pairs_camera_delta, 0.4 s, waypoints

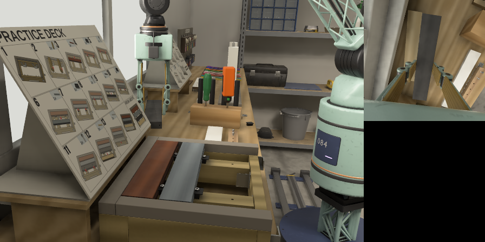R -96 -48 1173, -3 96 28, 100 1 6, 56. Base. Camera 388, 3 -96 -28

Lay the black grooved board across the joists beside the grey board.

position x=+12 y=-25 z=-23 rotation rx=-0.1 ry=+0.7 rz=+0.3 grip=-10 | base forward=+0 left=+0 turn_left=+0.0
